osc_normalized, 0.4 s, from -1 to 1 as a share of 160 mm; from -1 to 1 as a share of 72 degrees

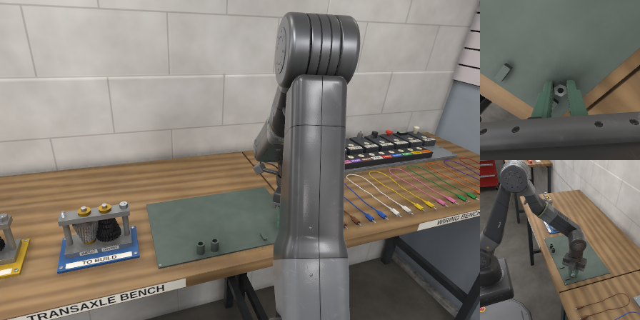R 475 -200 14, 0 0 -100, 71 -71 0, 20. Base. Camera -138 215 564, 82 -36 -45, -38 -92 6

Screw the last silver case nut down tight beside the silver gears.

[0.003, 0.008, 0.044, 0.001, 0.002, 0.007, 1.00, 0.000, 0.000, 0.000]
